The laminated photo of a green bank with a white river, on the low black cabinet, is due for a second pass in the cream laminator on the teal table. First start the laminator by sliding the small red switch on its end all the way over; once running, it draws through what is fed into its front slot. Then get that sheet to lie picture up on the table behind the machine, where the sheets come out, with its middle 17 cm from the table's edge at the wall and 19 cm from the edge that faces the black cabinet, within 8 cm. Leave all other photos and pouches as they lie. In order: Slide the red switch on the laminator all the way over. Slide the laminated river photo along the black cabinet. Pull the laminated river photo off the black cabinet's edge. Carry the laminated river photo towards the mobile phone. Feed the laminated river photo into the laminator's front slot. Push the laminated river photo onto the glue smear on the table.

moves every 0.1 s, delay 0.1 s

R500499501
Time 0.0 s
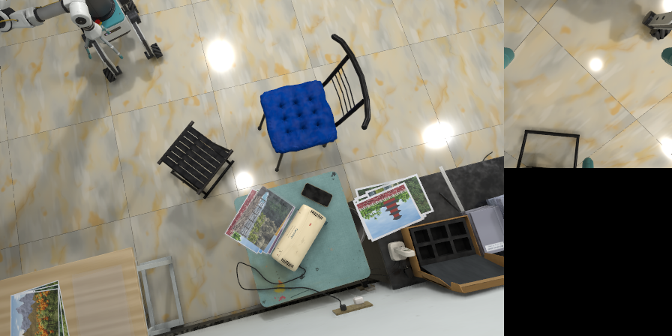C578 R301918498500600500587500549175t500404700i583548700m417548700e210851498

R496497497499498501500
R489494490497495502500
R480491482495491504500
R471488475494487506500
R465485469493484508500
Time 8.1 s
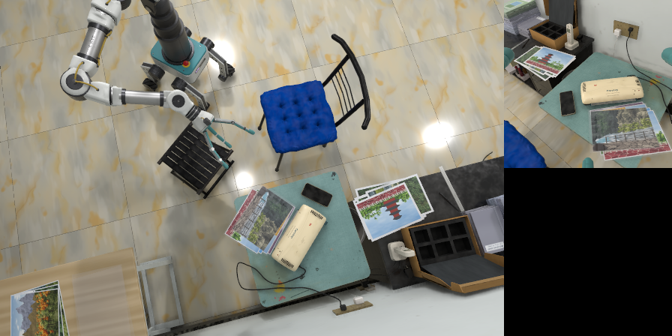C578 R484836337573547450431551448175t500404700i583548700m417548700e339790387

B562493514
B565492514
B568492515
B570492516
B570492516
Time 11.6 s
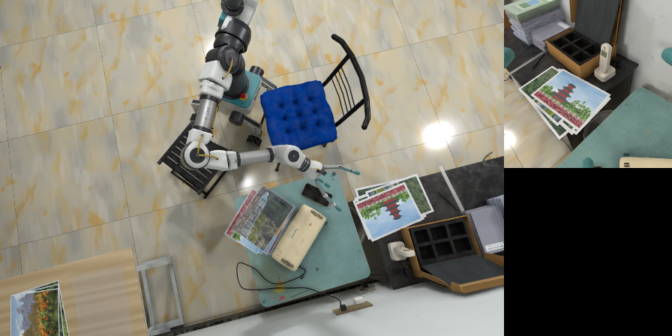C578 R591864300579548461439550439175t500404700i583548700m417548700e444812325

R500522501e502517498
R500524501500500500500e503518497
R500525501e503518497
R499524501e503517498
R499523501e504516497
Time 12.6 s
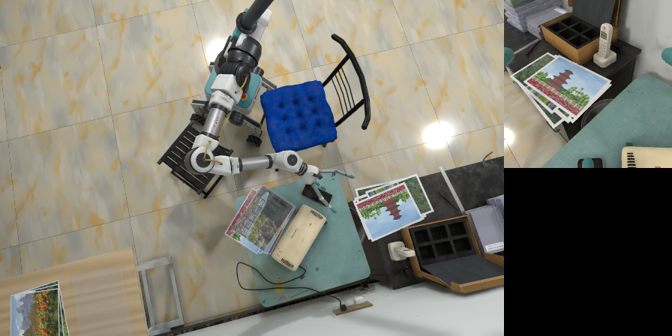C578 R591885300578548461439550439175t500404700i583548700m417548700e446824324

R499522502e507507499
R499522502e508506499
R499522502e509505499
R500520501e510504499
R500517501500500499500e510502500
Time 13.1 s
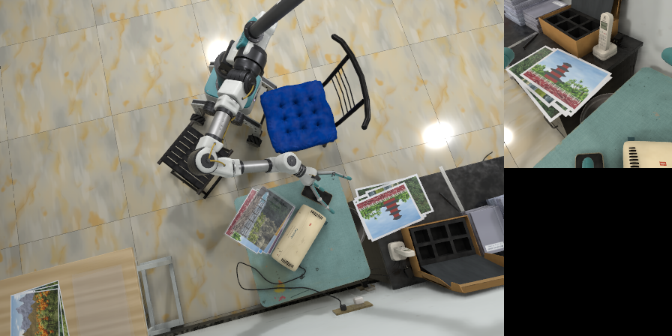C578 R591895300578548461439550439175t500404700i583548700m417548700e449826323

R499514501e510499501
R500512502499500499500e510497502
Re509494502
R500500502
hold
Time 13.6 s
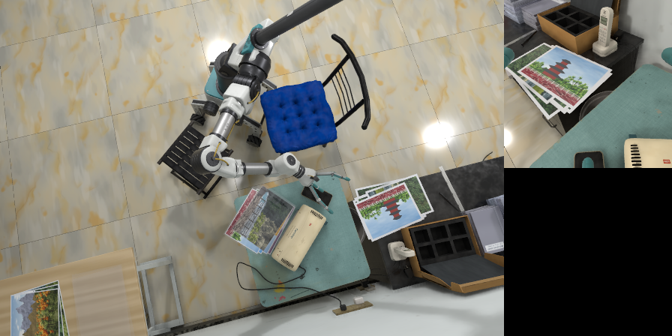C578 R591900301579547461439550439175t500404700i583548700m417548700e453824324

hold
R499500501
hold
hold
R494502494503501498500t500502500i499499500m501499500
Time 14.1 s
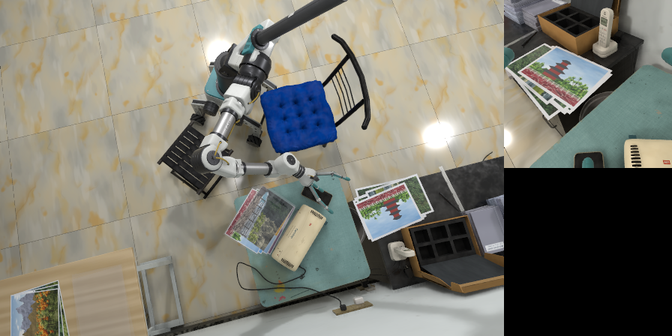C578 R591900301579547461439550438175t500404700i583548700m417548700e453822325

R488506487507503497500t500507500i494497500m506497500
R481509478511506495500t500512500i490494500m510494500
R477512473514507495500t500511500i490495500m510495500
R473514467517509494500t500511500i491495500m509495500
R469515464518509493500t500501500i499499500m501499500
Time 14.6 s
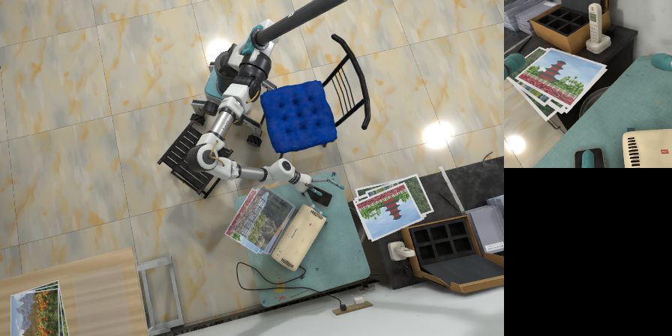C578 R585903293579548462439561449152t500418700i571541700m429541700e449824326

R467516462520510492500t500511501i486492502m514492502
R467517462520510492500t500502500i499499500m501499500
R469517464519510493500t500503499i499499499m501499499
R472516467517509494500t500510500i488493500m512493500
R473514468517509494500t500500499i501501499m499501499
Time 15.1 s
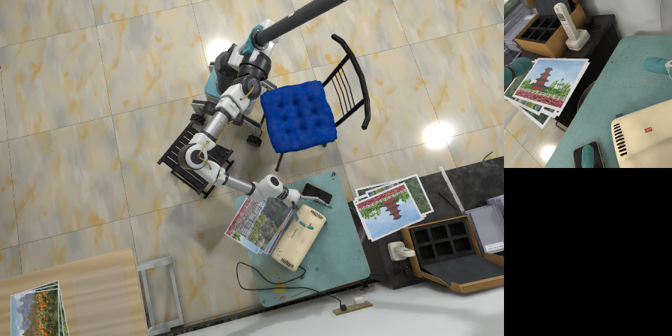C578 R573910278579549464441577476136t500426700i565537700m435537700e438834330

R473514467517509494500t500497500i503502499m497502499
R472514466518510493500
R471514465519510493500
R470514464520510492500
R469514462520510492500
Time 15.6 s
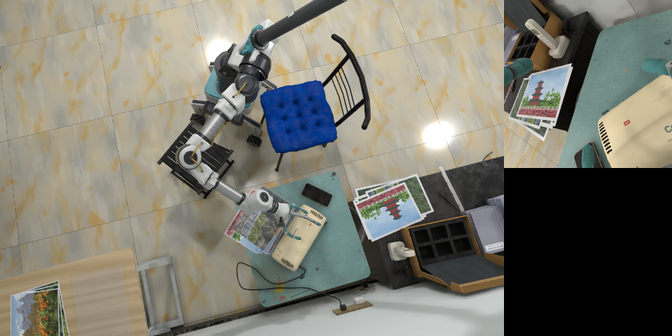C578 R561916264579551466447585504136t500426700i564537699m436537699e430850334

R469514462520510492500
R469513462520511492500
R468513462520511492500
R468512462520511492500
R468512461520511493500
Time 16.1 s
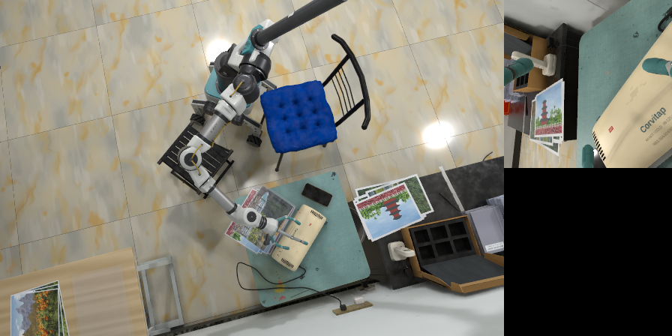C578 R549923249580551469460585535136t500426700i564537699m436537699e430859335

R469512461520511493500
R469512461519511493500
R469512462519511492500
R471512464518511493500e531493478
R475514467517510494500
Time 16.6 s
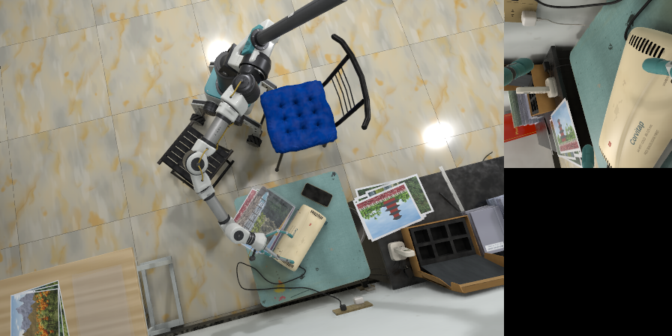C578 R537929233582551472475574562136t500426700i564537699m436537699e436861331

R481517471514508495500
R488522476510506496500
R495527481506505497500
R501530487
R505530493
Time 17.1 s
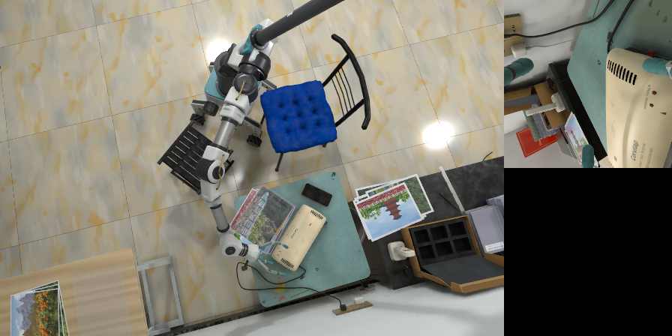C578 R531938222583550474486564576136t500426700i564537699m436537699e453855321

R507527496e542520489
R506521499
hold
R502504502
hold
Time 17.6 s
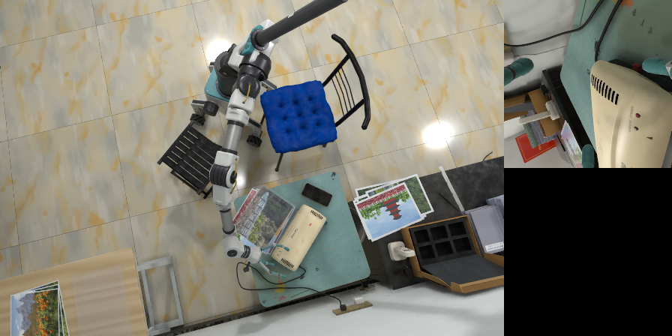C578 R533948220583549473487564576136t500426700i564537699m436537699e466859317

hold
hold
R502501504
R504505505501501501500
R508510507
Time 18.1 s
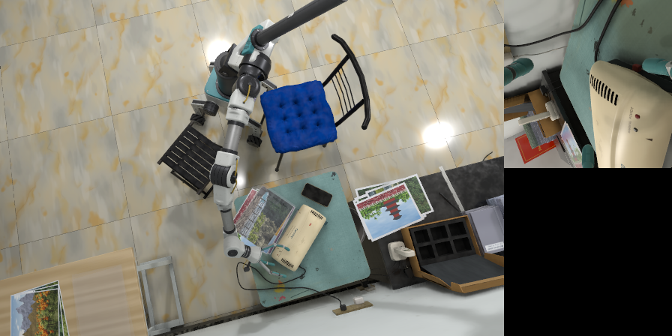C578 R533949220582549472487564576136t500426700i564537699m436537699e467859317

R510512507e512512500
R511511507500501501500e511513499
R511509506e511512500
R511505504e512511500
R511502503e513512499
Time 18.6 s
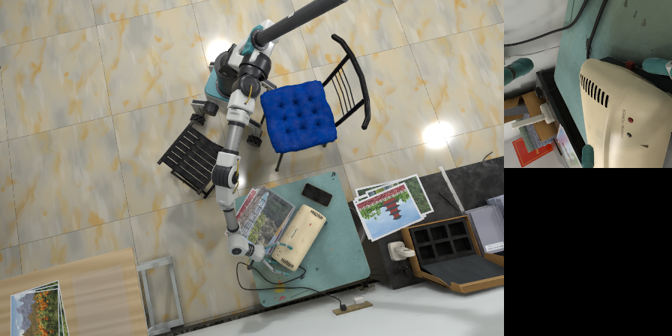C578 R537954222582551472487563577136t500426700i564537699m436537699e468861317

R511500501e514512499
R509498499e513513500
R508497498
R507497497
R508497497
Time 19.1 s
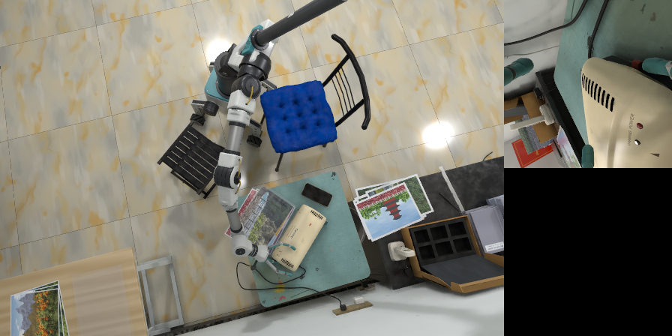C578 R541955221581551472487563577136t500426700i564537699m436537699e470863317

R508497497
R507497497
R507497498e512517501
R506497499e510517502
hold
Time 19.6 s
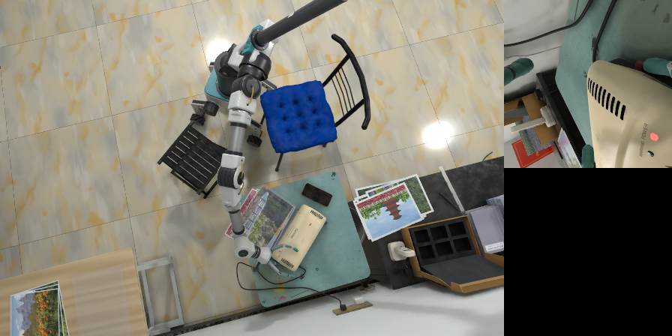C578 R544955219581551472487563577136t500426700i565538699m436537699e473866317

R499497501
R496496502
R490495504
R484491505
R477486506
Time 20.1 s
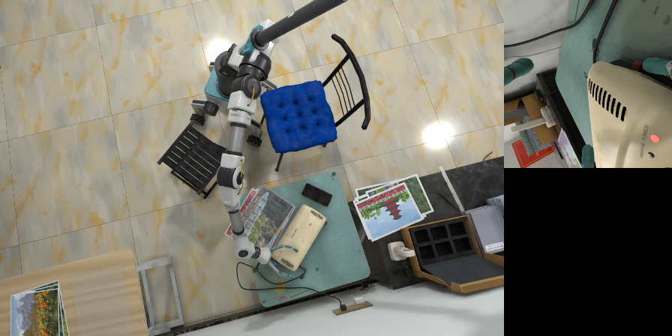C578 R544955218581551472487563577136t500426700i564537699m436537699e473867317

R474480506
R473476506
R475475506
R482481505
hold
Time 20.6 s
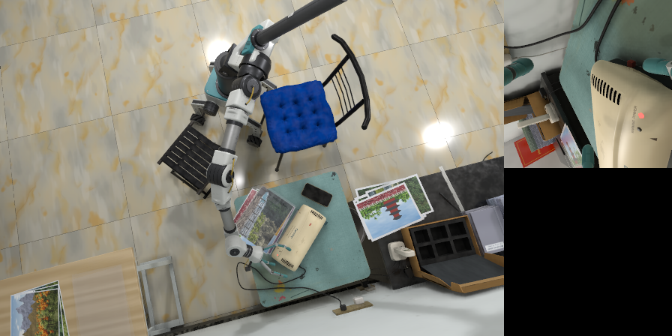C578 R534948220581551471488563577136t500426700i564537699m436537699e463859318

hold
hold
hold
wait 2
R500497503
R500496503
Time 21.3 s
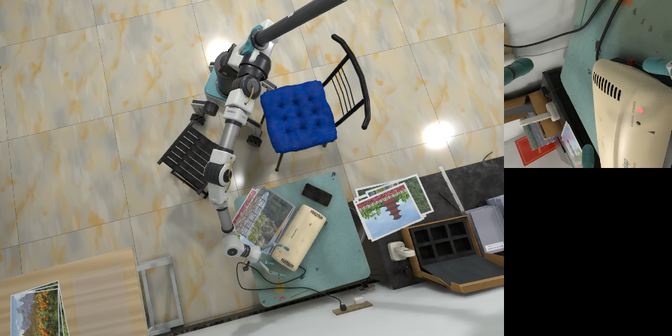C578 R532946220581551472487563577136t500426700i564537699m436537699e461858318

R500495503
hold
hold
hold
R498488504t500503500i496498500m504498500
R495479506t500509500i491495500m509495500
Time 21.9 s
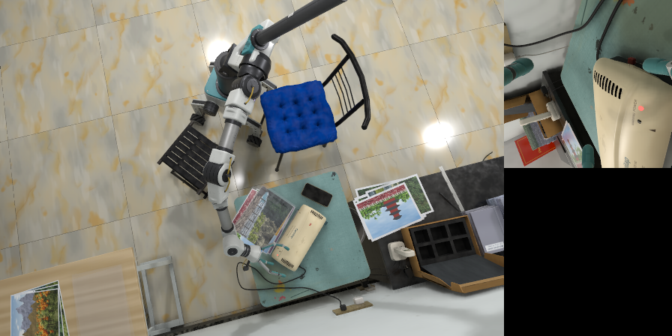C578 R532946221581551472487563577136t500426700i564537699m436537699e460857319

R495469509500501500500t500511500i489493500m511494500
R499466513500501501500t500511500i489493500m511494500
R510469518499501502500t500511500i489494500m511494500
R521474523498501503500t500511500i489494500m511494500
R535482529498501505500t500511500i489494500m510494500
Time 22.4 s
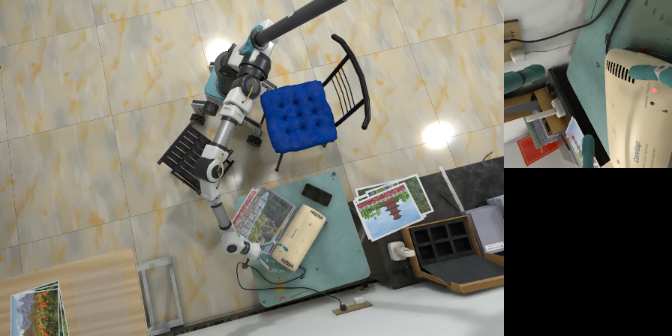C578 R532936224581551471488563577101t500442700i549528699m451528699e451849322

R547490533497502506500t500512500i490494500m510494500
R556497536497502507500t500512500i490494500m510494500
R560500538497503507500t500512500i496498500m509495500
R563502539497502507500t500505500i496498500m504497500
R563502539497503507500
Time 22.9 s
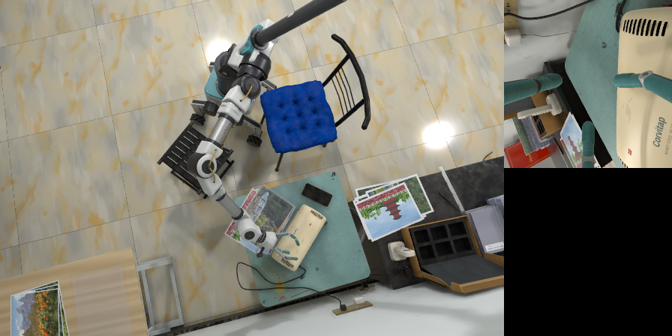C578 R550933236575557466485564575063t500462700i533519699m468519699e446846324

R563502539496503508500t500509498i488493498m511494498
R563502540496503508500t500502500i499499500m501499500
R563501540496503508500t500505499i494497499m505497499
R563501540496503508500t500497501i504502501m495503501
R563500539496503508500
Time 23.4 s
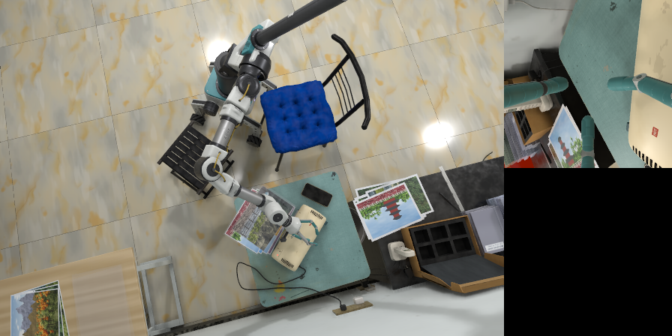C578 R572935249568562461481566573050t500468699i527516699m474515699e453850321

R563501540497503508500
R563501540497503508500t500499500
R563501540497503508500
R563500541496503508500e566511491
R562499541496503508500e571510494
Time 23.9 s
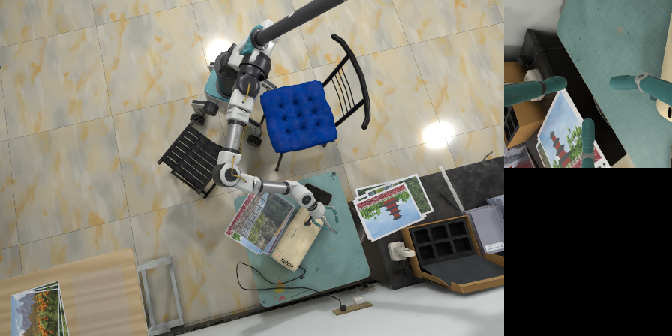C578 R599937266559568455476567570056t500466700i530517699m470517699e472855315

R562498541496503508500e574508498
R562497541496503508500e577509503
R562498541496503508500e580507508
R562497541496504508500
R562497541496504508500
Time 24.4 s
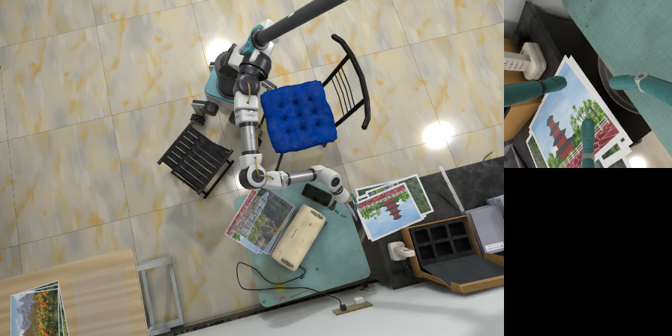C578 R624938281549571450472567568056t500466700i530517699m470517699e500858315

R562497542496504508500
R562496542496503508500
R561496542497503508500e580504537
R559499540497503507500e577505542
R557503538497502506500e572507547
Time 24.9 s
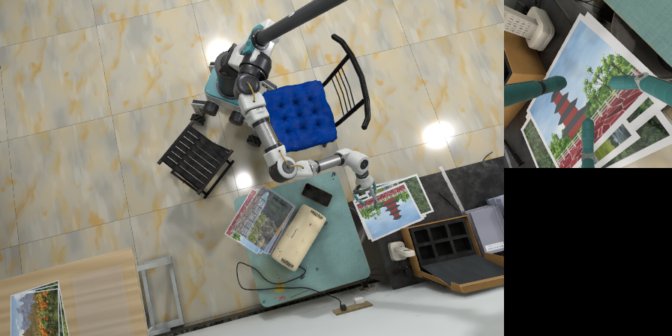C578 R646938295539573445468567567056t500466700i530517699m470517699e532860324

R555509535498502504500
R553514532498501503500
R549520529
R546524525
R540525521
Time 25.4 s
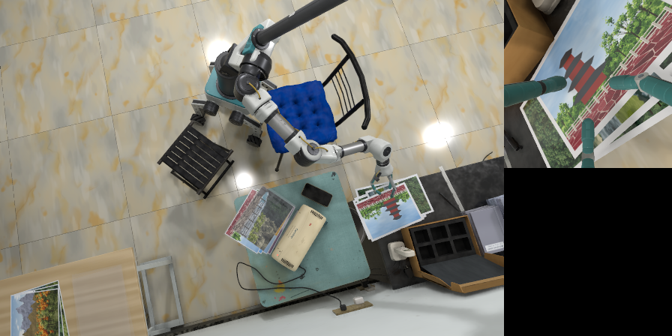C578 R671942310532575442464567566056t500466700i530517699m470517699e558864343

R534524518
R525523514
R517521510
R509517506
R503513504
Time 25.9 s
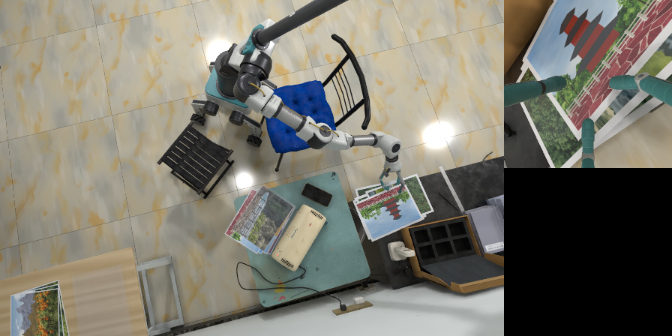C578 R684953316532575441464567565056t500466700i530517699m470517699e572873365

R500507503
hold
hold
hold
hold
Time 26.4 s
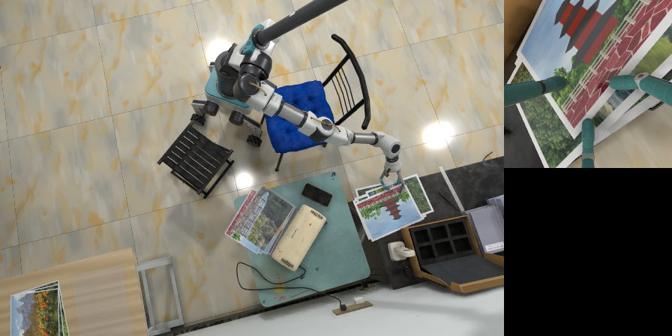C578 R686957317532574441464567565056t500466700i530517699m470517699e574877372

R495498503500501500500
R494498505500502500500
R494498507500503500500
R494498508500503500500
hold
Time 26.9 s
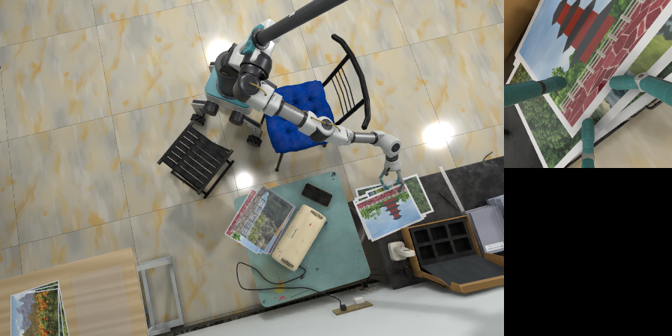C578 R686957318531574441466567566056t500466700i530517699m470517699e574877373

R495498504
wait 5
R496498501
hold
R496499502
R496499502
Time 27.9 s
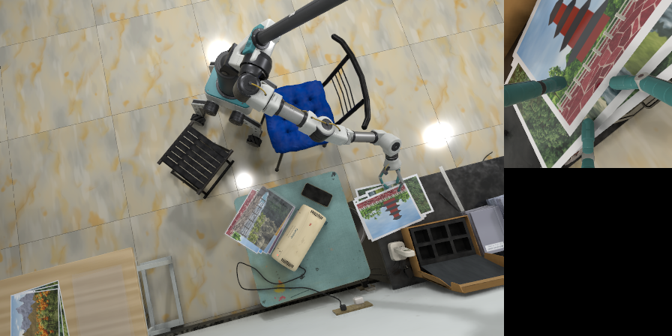C578 R685958319530574440467567567056t500466700i530517699m470517699e574877373

hold
R497499502
R497499501
hold
R496499501
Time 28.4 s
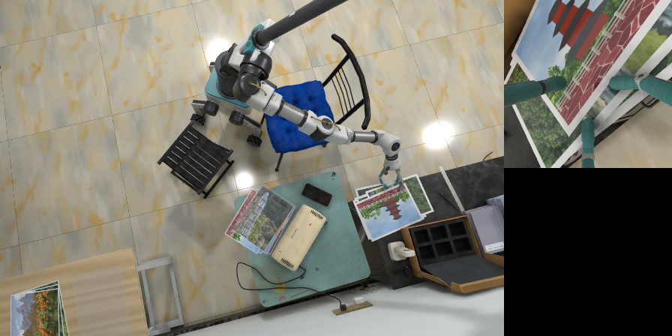C578 R685958319530574440467567567056t500466700i530517699m470517699e574878374

R493499501
R490500500
R486499499500501500500
R484499498
R483498497
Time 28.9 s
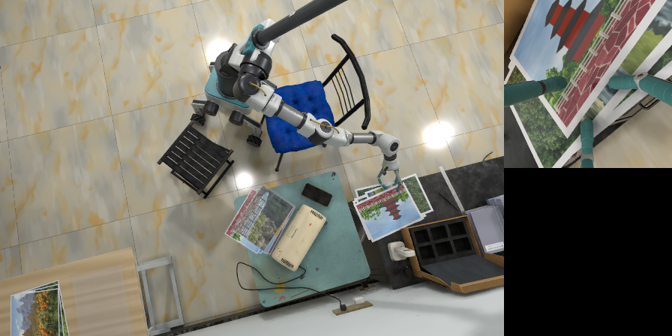C578 R683959318530574440467567567056t500466700i530516699m469516699e573878370

R483499497500501500500m502501500
R485499497i500502501
R487499498
Rm503501501
R494499500i501503500m503502500
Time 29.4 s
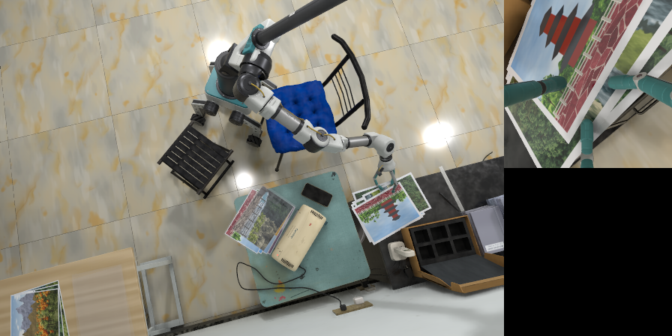C578 R677959317530574440468567567056t500466700i529516700m469517699e568876360

hold
Ri501503500m503502500
Rm503502500
Ri501503500
R500496499499500500500t500506500i495498500m506498500
R501494497498499499500t500512500i489495500m510495500
R503490493496497498500t500512500i489494500m510494500
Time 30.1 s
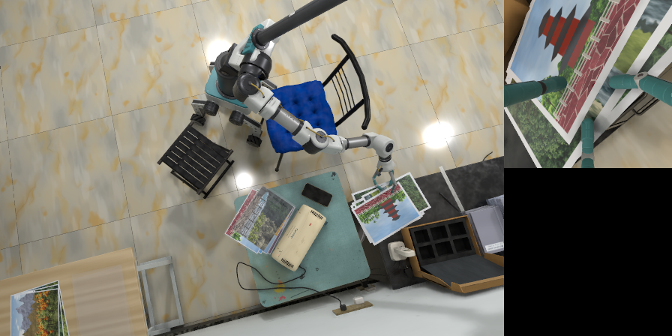C578 R677958317530574440468567567056t500466700i530516700m470517699e567876358

R506487490494494496500t500501500i499499500m501499500
R508488490492489494500t500511497i487493496m513492496
R510492493491485492500t500503500i497499500m502499500
R510496499491482490500t500502501i498499501m502499501
R510499503492481488500t500510497i488493496m512493496
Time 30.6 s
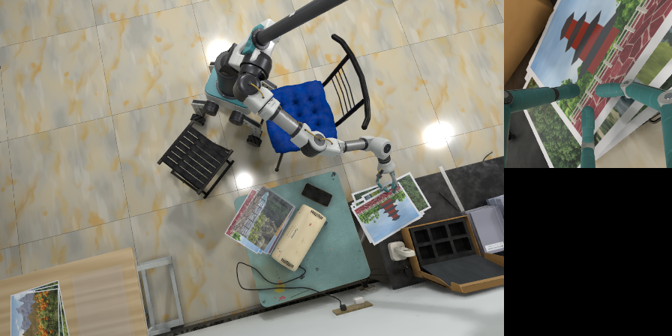C578 R680955313540567438466574558019t500484698i513508698m486508698e564875354

R510500507493480487500t500501500i500500501m500500501
R510501509494479487500t500496501i504502501
R510501509494479488500
R510501509494479488500m498501500
R511501510494479488500
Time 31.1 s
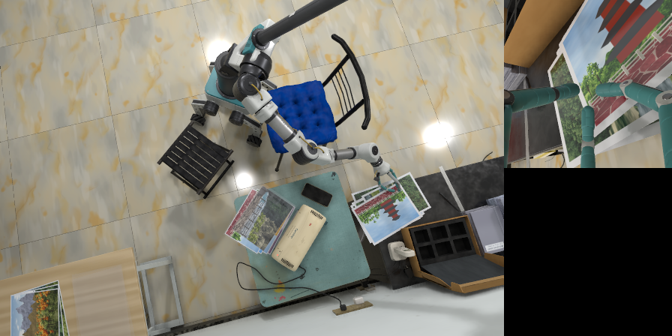C578 R687954315565553445466585541023t500482699i515509699m484509700e555879346

R511502512494479488500
R510504516494482489500
R509505524495486491500
R509506535497490492500e504520516
R509505546499495494500
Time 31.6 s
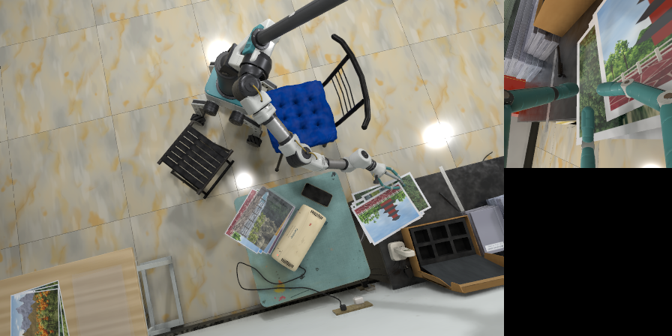C578 R693954321584537461471592525024t500481699i516509699m484509699e550887345

R508505549500499495500
R507508548501501497500
R505512537501502498500
R504515524501503499500
R502517513
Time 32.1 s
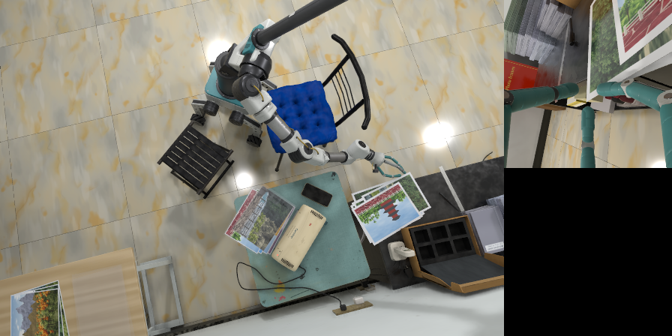C578 R696958339587532464476594524024t500481699i516509699m484509699e553892352

R501517506500503500500
R500512502
R499507501
hold
R499499501
